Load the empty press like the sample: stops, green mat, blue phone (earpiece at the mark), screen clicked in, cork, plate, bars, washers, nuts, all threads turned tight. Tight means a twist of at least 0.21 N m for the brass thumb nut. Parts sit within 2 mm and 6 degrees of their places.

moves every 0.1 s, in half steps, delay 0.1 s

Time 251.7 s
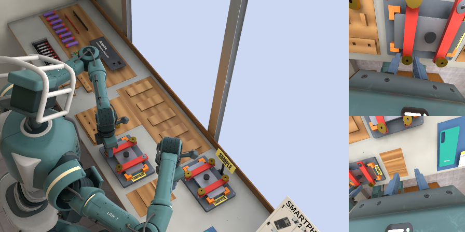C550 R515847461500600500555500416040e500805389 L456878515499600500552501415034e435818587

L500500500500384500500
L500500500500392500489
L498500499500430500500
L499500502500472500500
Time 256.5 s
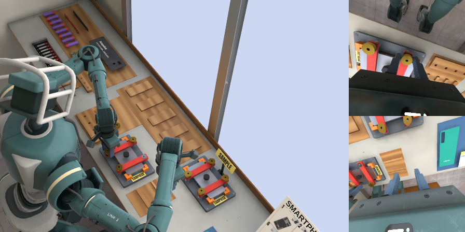C550 R515847461500600500554500416040e501807389 L456878515499600500429499571034e435817587

L501502498500386500500
L500500500502386501500
L500500500502386501500
L500500500500386500500
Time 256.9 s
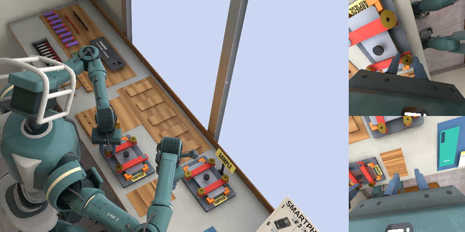C550 R515847461500600500555500416040e501807389 L456878515499600500400499492034e435817587

L500500500500386500500
L500500500500386500500
L502500501500394500486
L500500500500432500500
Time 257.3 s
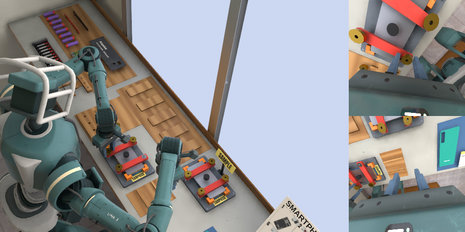C550 R515847461500600500555500416040e501807389 L456878515499600500442499418034e435818587

L500500500500472500500
hold
hold
hold
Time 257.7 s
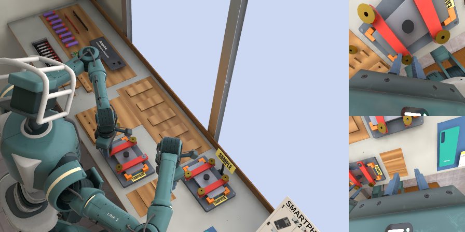C550 R515847461500600500555500416040e501807389 L456878515499600500471500404026e435818587

L500500500500500500490
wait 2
L500500500500544500500
L500500500500588500500
L500500500500602500500
L500500500500604500500
